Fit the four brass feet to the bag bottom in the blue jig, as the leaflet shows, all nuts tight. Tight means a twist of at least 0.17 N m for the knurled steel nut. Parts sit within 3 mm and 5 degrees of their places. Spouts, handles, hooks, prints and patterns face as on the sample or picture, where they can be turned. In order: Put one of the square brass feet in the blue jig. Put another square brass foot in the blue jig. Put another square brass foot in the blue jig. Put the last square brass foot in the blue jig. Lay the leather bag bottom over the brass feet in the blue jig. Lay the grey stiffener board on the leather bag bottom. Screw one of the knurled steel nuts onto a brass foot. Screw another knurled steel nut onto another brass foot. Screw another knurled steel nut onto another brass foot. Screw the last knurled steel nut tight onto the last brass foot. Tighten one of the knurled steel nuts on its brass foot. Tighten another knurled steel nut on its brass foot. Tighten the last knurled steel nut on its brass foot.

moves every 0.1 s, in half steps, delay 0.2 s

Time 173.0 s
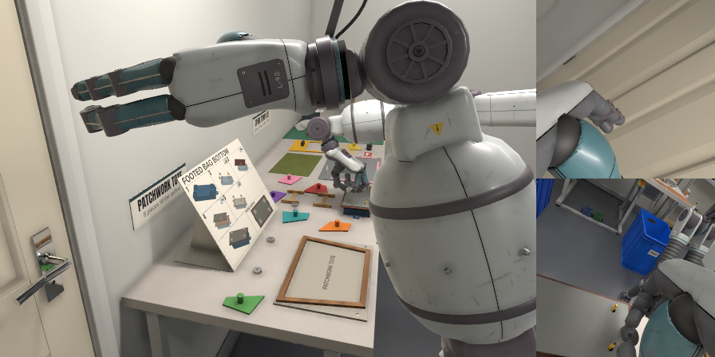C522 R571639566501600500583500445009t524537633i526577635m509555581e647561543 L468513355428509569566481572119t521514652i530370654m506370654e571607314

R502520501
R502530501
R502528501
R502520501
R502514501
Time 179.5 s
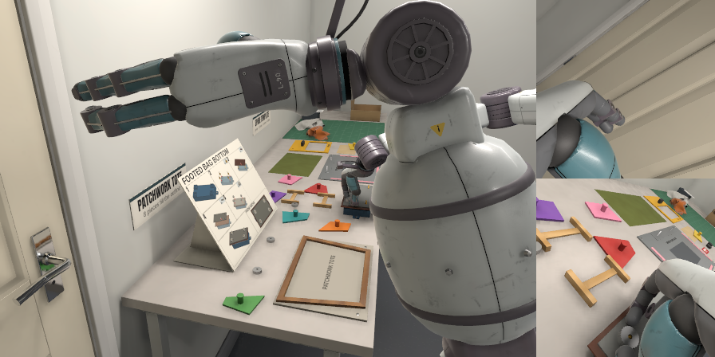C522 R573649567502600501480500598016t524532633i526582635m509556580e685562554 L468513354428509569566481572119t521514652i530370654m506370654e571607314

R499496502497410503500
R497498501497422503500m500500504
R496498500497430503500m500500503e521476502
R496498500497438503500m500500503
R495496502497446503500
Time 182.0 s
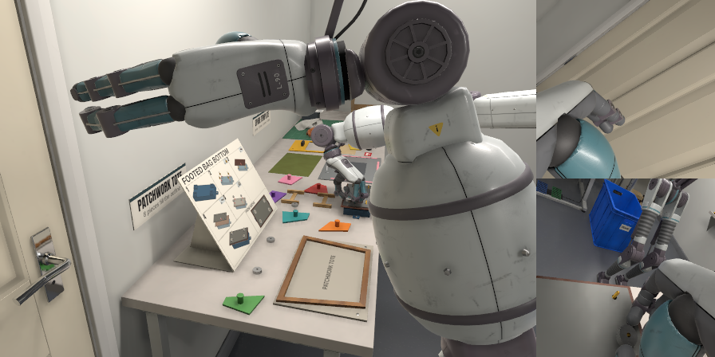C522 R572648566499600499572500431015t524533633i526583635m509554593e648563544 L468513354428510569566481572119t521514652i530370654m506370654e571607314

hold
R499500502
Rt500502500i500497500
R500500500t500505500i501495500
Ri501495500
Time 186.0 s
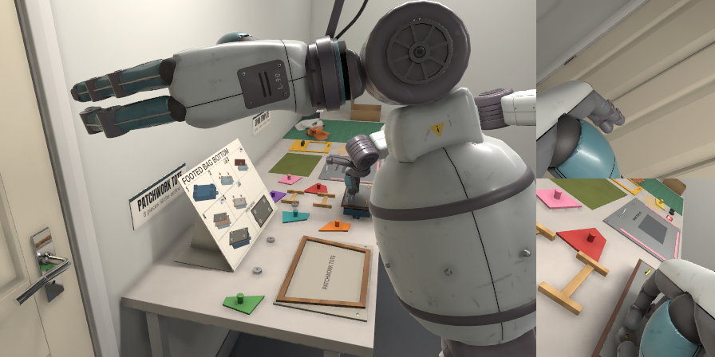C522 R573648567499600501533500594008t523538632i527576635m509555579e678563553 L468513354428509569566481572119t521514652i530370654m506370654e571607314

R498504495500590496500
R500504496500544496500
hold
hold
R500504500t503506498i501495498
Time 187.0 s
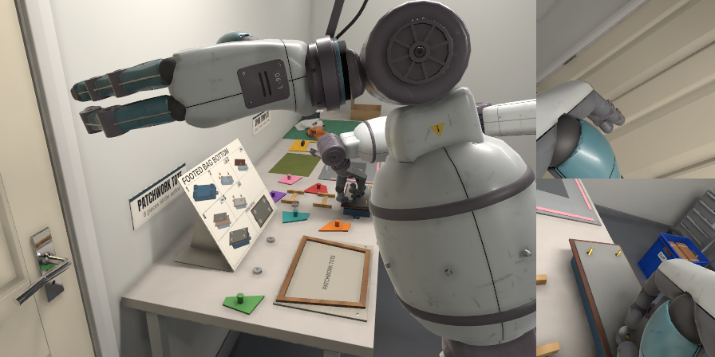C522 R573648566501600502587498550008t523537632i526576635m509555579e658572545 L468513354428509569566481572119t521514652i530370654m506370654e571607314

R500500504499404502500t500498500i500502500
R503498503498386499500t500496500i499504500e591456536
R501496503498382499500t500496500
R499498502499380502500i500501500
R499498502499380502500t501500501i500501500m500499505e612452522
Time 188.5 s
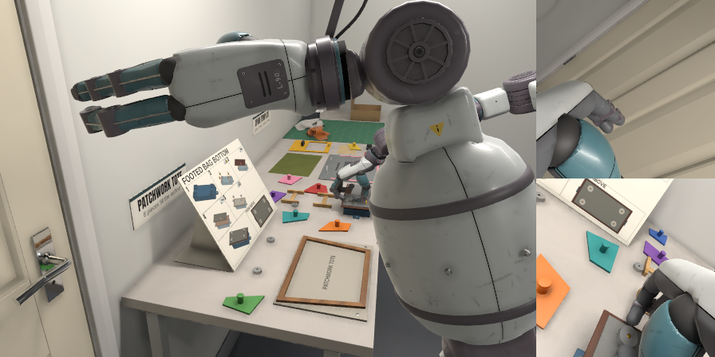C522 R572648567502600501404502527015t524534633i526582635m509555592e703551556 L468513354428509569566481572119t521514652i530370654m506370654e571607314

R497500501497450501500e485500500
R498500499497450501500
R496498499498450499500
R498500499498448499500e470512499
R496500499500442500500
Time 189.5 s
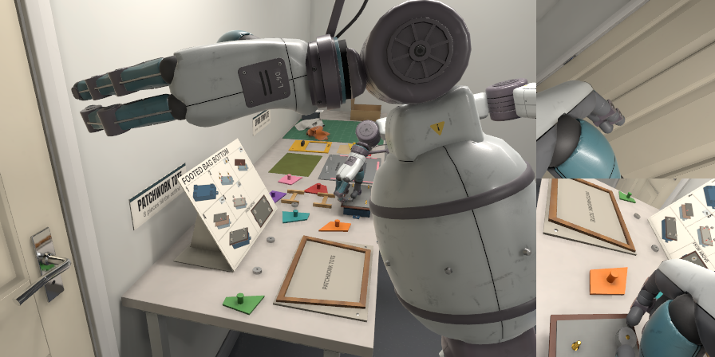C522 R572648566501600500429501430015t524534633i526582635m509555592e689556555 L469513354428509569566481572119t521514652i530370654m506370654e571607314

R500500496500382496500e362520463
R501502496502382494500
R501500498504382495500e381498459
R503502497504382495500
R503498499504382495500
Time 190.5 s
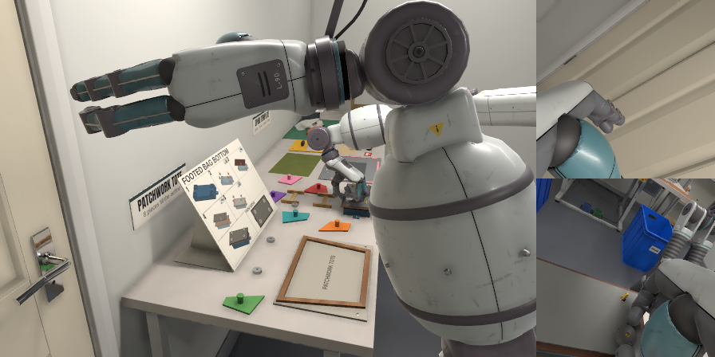C522 R572648566500600500583500444015t524534633i526582635m509555592e645560543 L468513354428509569566481572119t521514652i530370654m506370654e571607314

R500500500501498498500t500503500i500497500
R501500498t500505500i500495500
R501500498501500498500
R502500501500504500500t500498500i501495500
R500500500500512500500t500499499i500499499
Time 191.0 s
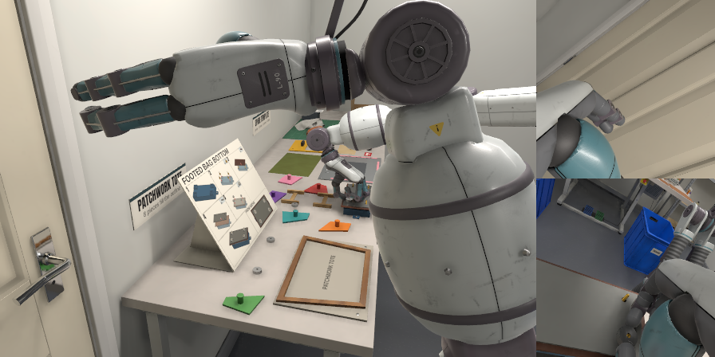C522 R572648566502600501583499445010t524536633i526579635m509555592e644560542 L468513354428509569566481572119t521514652i530370654m506370654e571607314

R500500500500524500500t500503498i500497498m500499497
R497500501502560501500t501507497i501496497m500499496
R499502504502594501500i501496498m500500496e540508518
R500502504499614502500t501506499i501495499m500500496
R500500506499618502500m500500496
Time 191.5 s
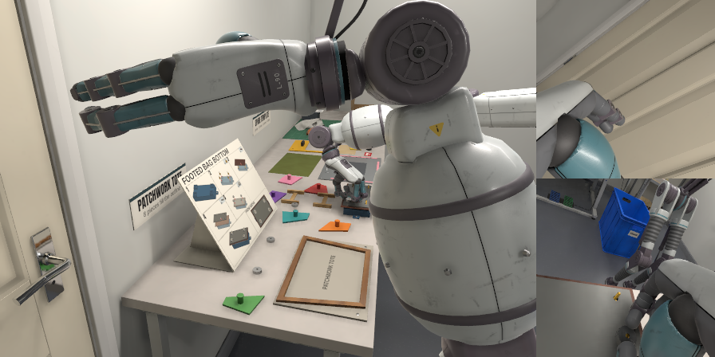C522 R572648565502600502562500422007t524537632i527576634m509554589e646562543 L468513354428509569566481572119t521514652i530370654m506370654e571607314

R502502507499620504500m500500496e615494541
R502502505499618504500t501506498i500494498m500500496
R502502505500618504500m500500496
R502504505500616504500e633470529
R505502504500602504500i501494498m500501497
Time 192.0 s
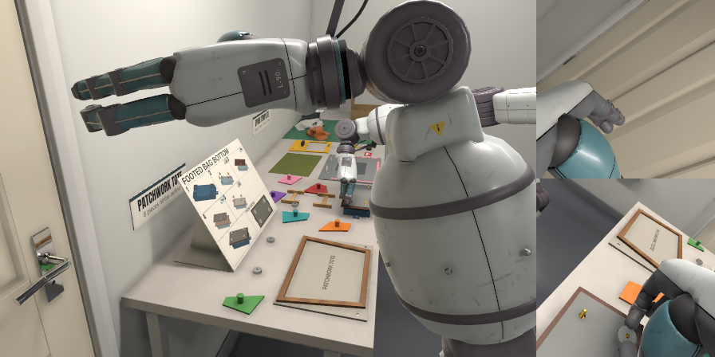C522 R571648566503600501463502407007t524538632i527576635m509554583e669561551 L468513354428509569567481572119t521514652i530370654m506370654e571607314

R505502504498588506500
R504504501500578504500
R504504501500566504500
R504504501501556503500
R502504501501550503500
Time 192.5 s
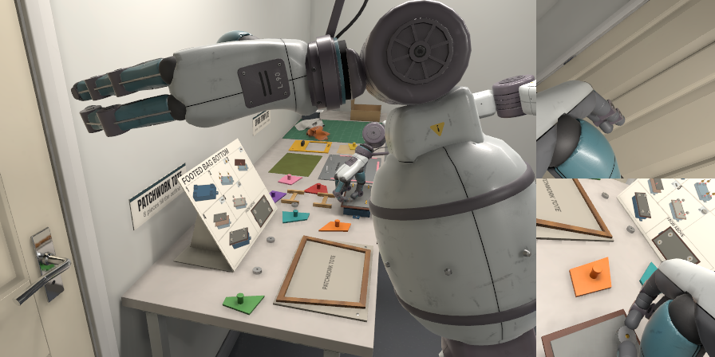C522 R572648567503600500406503465007t524538632i527576635m509555579e694554556 L468513354428509569566481572119t521514652i530370654m506370654e571607314

R502504501501548503500
R502504501501548503500e517486500
R503504499500548500500
R503504499500548500500
R503504499502550501500
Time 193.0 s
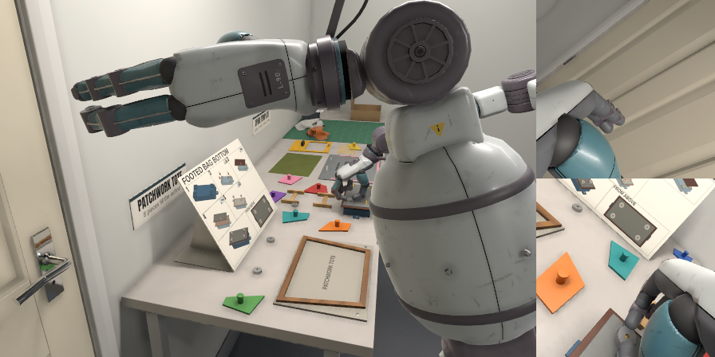C522 R572648567502600500400502510007t524538632i527576635m509555579e701550556 L469513354428509569566481572119t521514652i530370654m506370654e571607314

R502504501502550501500
R502504501502554501500
R503504499503564499500
R503504499503572499500
R503504499503584499500
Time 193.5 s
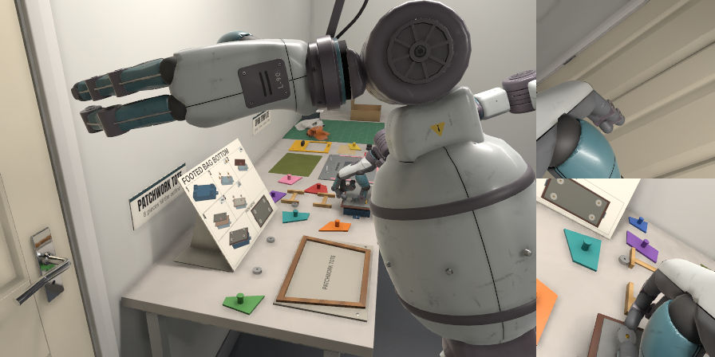C522 R573648567501600500416501554007t524538632i527576635m509555579e702550556 L469513354428509569566481572119t521514652i530370654m506370654e571607314

R503504499503600499500e431526496
R503504499503612499500
R501504498503616499500
R501504496501618496500t503507499m500501499e390542478
R501504496501620496500
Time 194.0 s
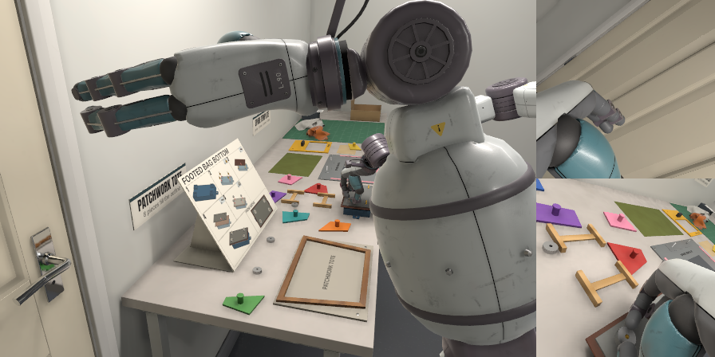C522 R573648567499600500485500599008t523537632i527575635m509555579e689556555 L469513354428509569566481572119t521514652i530370654m506370654e571607314

R499504497501618496500e390540468
R500506496500618496500
R499506497500600496500
R501506498500558494500
R500506500500520496500
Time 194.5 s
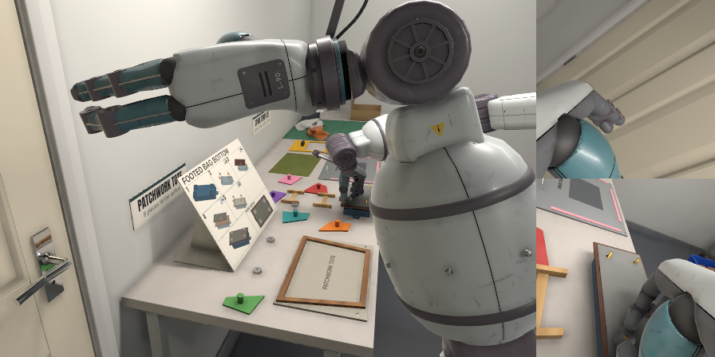C522 R573647566499600501579500562008t524537633i527575635m509556578e664566549 L468513354428509569566481572119t521514652i530370654m506370654e571607314

hold
hold
Rt501504499i500497499
R499506504498498499500t500501500i500499500
R499504504498490499500t500499500i500501500
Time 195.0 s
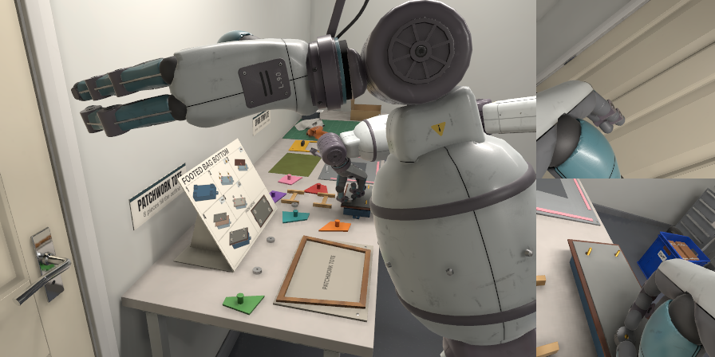C522 R573647566501600502588498548008t524538633i527575635m509556578e658569546 L469513354428509569566481572119t521514652i530370654m506370654e571607314

R500504504498476499500
R501504503499440497500t501499500i500501500e538476519
R501502503499404497500t501498500i500501500
R503498503498386499500t500495501i499504499
R503498503498382499500t500495501i500505500e603456532
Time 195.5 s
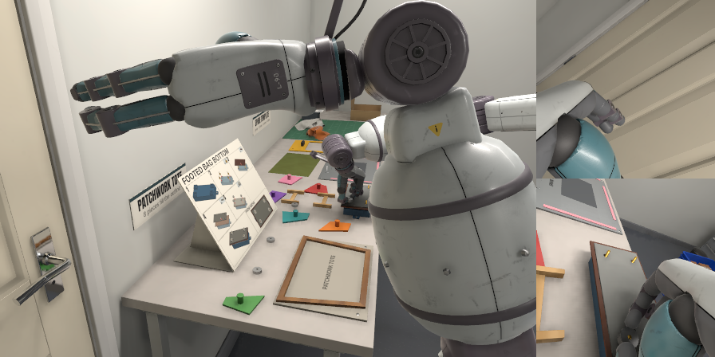C522 R573648567501600502569498572010t524536633i526577635m509556578e661567548 L468513355428510569566481572119t521514652i530370654m506370654e571607314

R503498503497380501500t500496500i500503500
R499498502497380501500t500500499i500502500m500499505
R500500500497382501500t500503499m500499507
R500498500497386501500t500503500m500500507e589460509
R499498502499400504500m500500507
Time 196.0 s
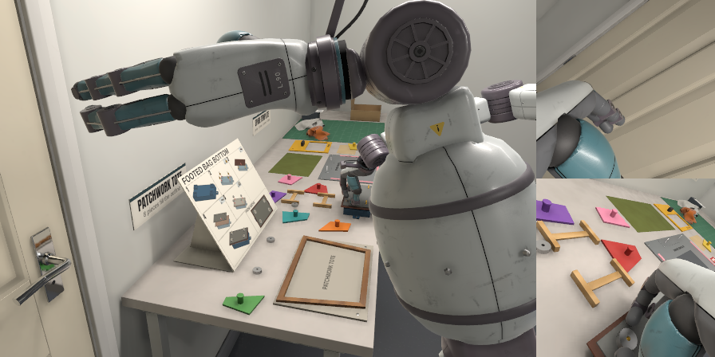C522 R573648567503600501472500596017t524531633i526582635m509555581e686557555 L468513355428509569567481572119t521514652i530370654m506370654e571607314

R499496504499416504500m500500506
R500502500497424503500m500499505
R497498501497432503500m500499503e519482501
R499498504497442501500
R497496501497448501500
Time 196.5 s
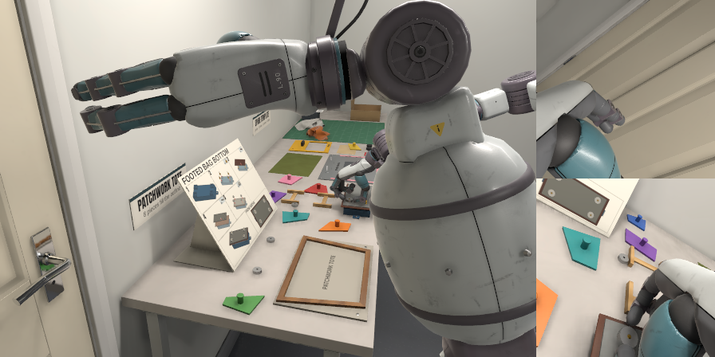C522 R573648567502600501411501545014t524534633i526583635m509555591e701551556 L468513354428509569566481572119t521514652i530370654m506370654e571607314

R498500499497452501500
R497500501497452501500m500500501
R497500501498450499500
R497500501498450499500
R498498499498450499500e474504501
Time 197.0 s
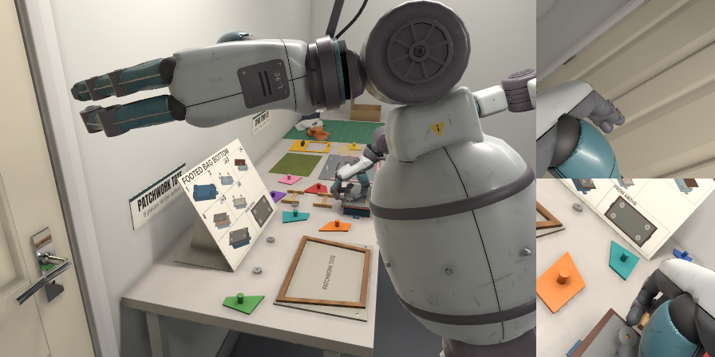C522 R572648567502600501400502501014t524534633i526583635m509554593e701549556 L468513354428509569566481572119t521514652i530370654m506370654e572607314

R498500499500450500500
R496498499499446502500
R499502497498434499500
R498500499499422497500
R497502497499410497500e410528488
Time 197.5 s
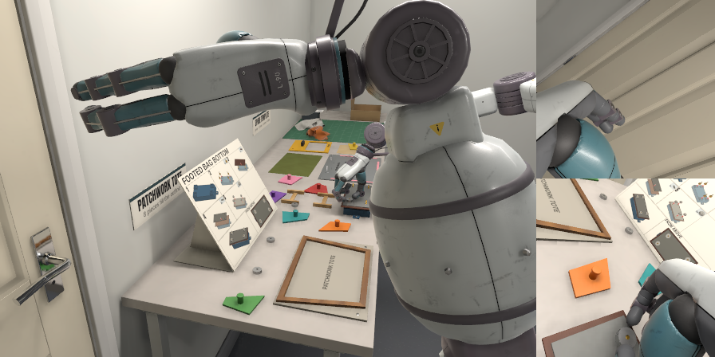C522 R572648566501600501411501455014t524534633i526583635m509554593e695551556 L468513354428509569566481572119t521514652i530370654m506370654e571607314

R497502497499396497500
R499502497501386498500e368526474
R500502496501382496500
R501500496502382494500
R501500496502382494500e379504457
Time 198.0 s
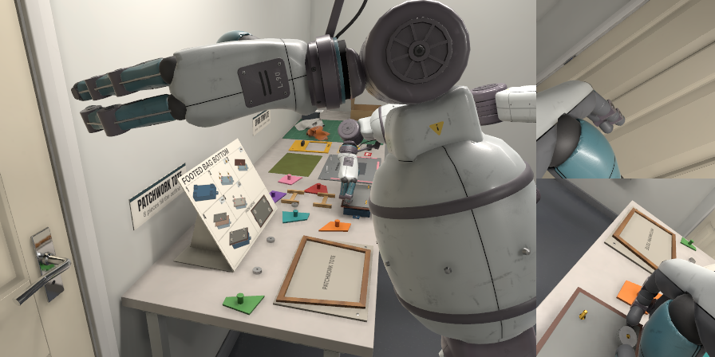C522 R572648566499600500480500402014t524534633i526583635m509554593e672559552 L468513355428510569566481572119t521514652i530370654m506370654e571607314

R501500498502382494500
R503498499504382495500e425486473
R503502499504402495500
R501498503504446495500
hold
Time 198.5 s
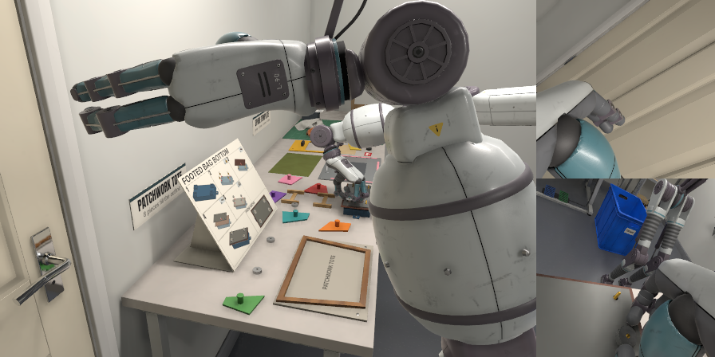C522 R572648565500600499574500433014t524534633i526583635m509554593e646560544 L468514354428510569566481572119t521514652i530370654m506370654e571607314

R503500503
hold
hold
Rt500503500i500498500
Rt500505500i500496501
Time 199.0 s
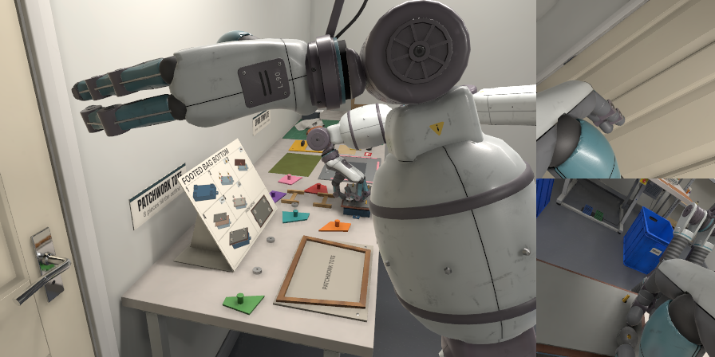C522 R572648566502600501583499444014t524534633i526583635m509554593e644559543 L468513355428509569566481572119t521514652i530370654m506370654e571607314

Ri500496501
R500500500500504500500t500498500i501495500
R500500500500510500500i500499499
R500502500500524500500t500501499i500498499m500500498
R500502500502560501500t500505498i500496498m500499496
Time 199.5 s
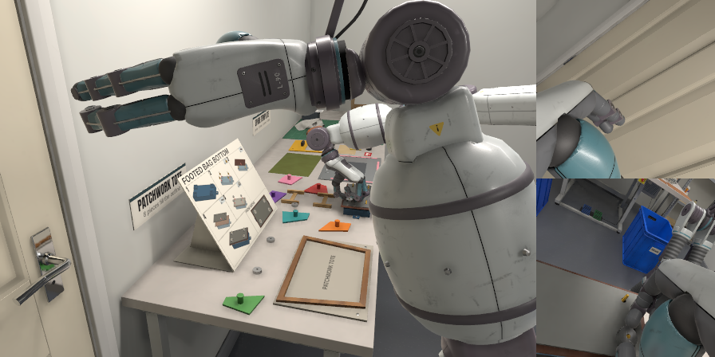C522 R572648566502600501582499443010t524535634i526578636m509554593e644559543 L468513354428509569566481572119t521514652i530370654m506370654e571607314

R499502502502596501500t500506498i501494498e540508518
R500500504499614502500m500500496
R500500506499618504500t501506498i501495498m500500496e593498537
R500502506499618504500m500500496
R500500506499618504500t502506498i501494498m500500496
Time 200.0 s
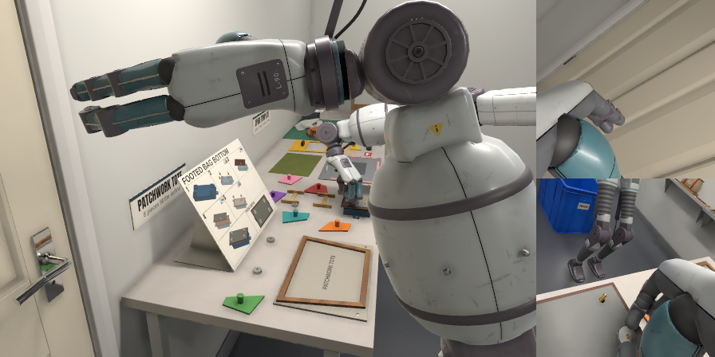C522 R572648566503600502525501403007t523537632i527576634m509554588e652561546 L468513354428509569566481572119t521514652i530370654m506370654e571607314

R502502505499618504500m500500496e636476536
R502502505500616504500m500500496
R503500503500602504500
R503500503500584504500m500501498
R504502501500574504500
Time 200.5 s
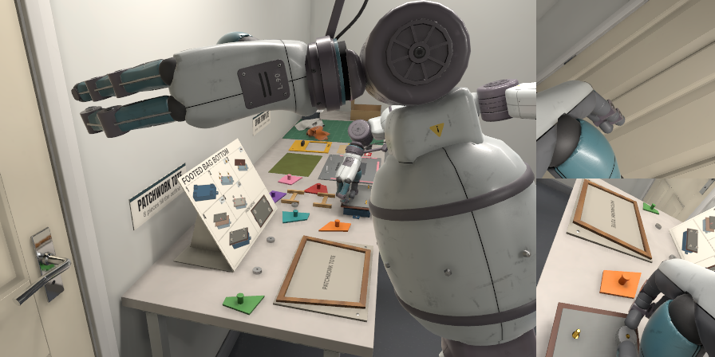C522 R571648566504600501429503429007t524538632i527576635m509554581e682556555 L468513354428509569567481572119t521514652i530370654m506370654e571607314

R504502501500566504500t501507498i501493497m500502498
R504502501500556504500e540476503
R502502501501550503500
R502502501501548503500
R502502501501548503500
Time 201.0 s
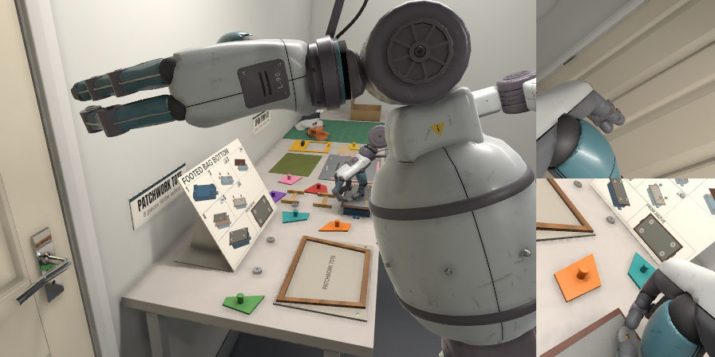C522 R572648567502600500402502482008t524538633i527576635m509556579e698550556 L468513354428509569566481572119t521514652i530370654m506370654e571607314

R502502501502548501500
R502502501500548500500
R502502501500548500500
R502502501502548501500
R502502501502550501500
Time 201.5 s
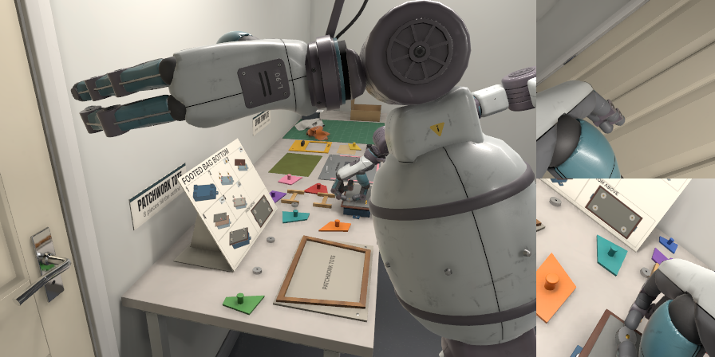C522 R572648567502600500403502525008t524538633i527576635m509556579e702548556 L468513354428509569566481572119t521514652i530370654m506370654e571607314

R502502501502560501500
R502502501502570501500
R500502500502580501500
R503504499502596501500e437522497
R501504498502610501500
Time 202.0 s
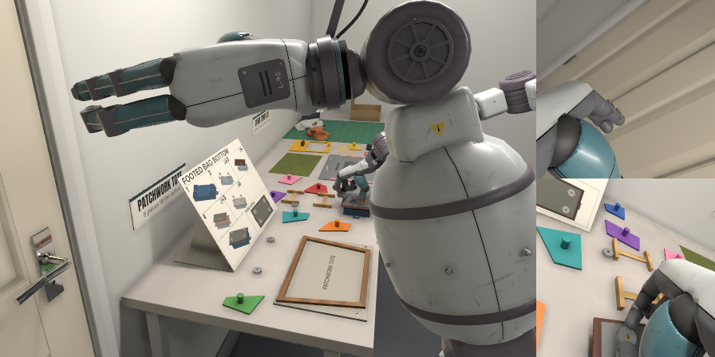C522 R573648567501600500430501571008t524538633i527576635m509556579e700550556 L468513354428509569566481572119t521514652i530370654m506370654e571607314

R501504498501616498500
R501504498501618496500e389536482
R500504496501618496500
R499504497501618496500
R499504497499618497500e397538466
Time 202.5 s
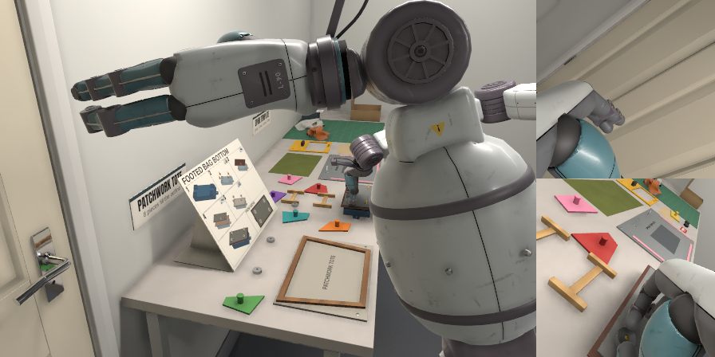C522 R573648567499600501521499598008t524537633i527575635m509556579e680557554 L468513354428509569566481572119t521514652i530370654m506370654e571607314

R500504496499612497500
R499504497500572496500
hold
R500504500499504497500
hold
